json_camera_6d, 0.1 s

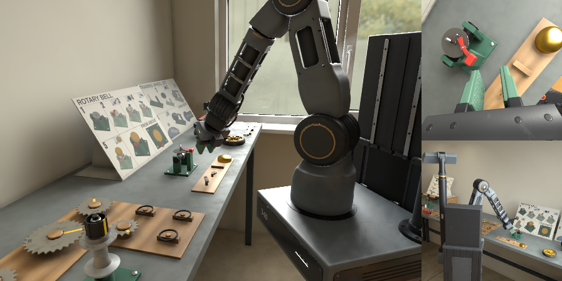R -20 22 948, -31 65 69, 87 -10 49, 27. Base. Camera 1206, -2 -96 -28
{"arm": {"position": [-0.020, 0.022, 0.948], "rotation": [-0.390, -0.754, 0.528, 0.865, -0.105, 0.490], "gripper": 0.027}, "base": [0.000, 0.000, 0.000]}

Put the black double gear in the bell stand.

{"arm": {"position": [-0.004, 0.041, 0.946], "rotation": [-0.172, -0.768, 0.617, 0.971, -0.025, 0.239], "gripper": 0.027}, "base": [0.000, 0.000, 0.000]}
